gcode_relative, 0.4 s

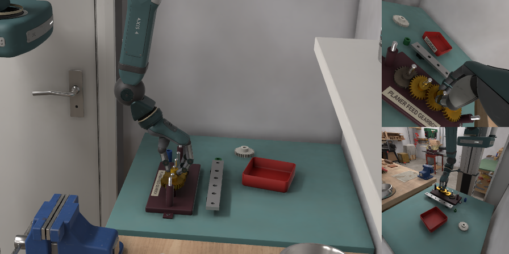R 488 15 73, 0 0 -100, 100 0 0, 12, tips 16 33 124, 21 59 125, 4 60 125. Camera 639 -1455 775, -7 93 -37, 100 9 3

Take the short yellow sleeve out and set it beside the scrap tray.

G91 G1 X1.4 Y0.7 Z32.3 A0.0 B0.0 C0.0 S0.0
M100 (index) 0.6 -1.9 -0.4
M100 (middle) -0.1 -1.8 -0.1
